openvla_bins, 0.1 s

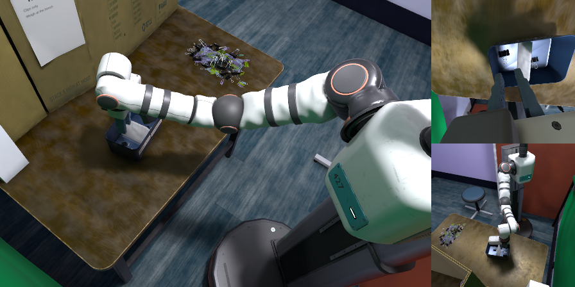R -256 -43 828, -17 55 82, 20 -80 57, 22. Camera 822, 14 -54 -83

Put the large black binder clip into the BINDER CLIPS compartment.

127 137 138 128 126 127 60
